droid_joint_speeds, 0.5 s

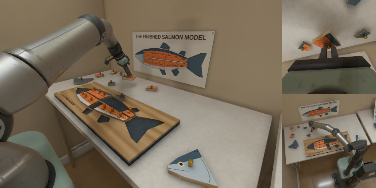R joints -26 67 31 44 -55 65 -106, 702 403 907, 42 -12 -90, 29 96 0, 12. Torso joints 504. Base. Camera 108 -300 1172, 64 64 -42, 70 -71 -2

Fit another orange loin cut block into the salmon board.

[-0.03, -0.27, -0.12, 0.47, 0.15, 0.39, 1.30, 1.00, 0.000, 0.000, 0.000, 0.000]
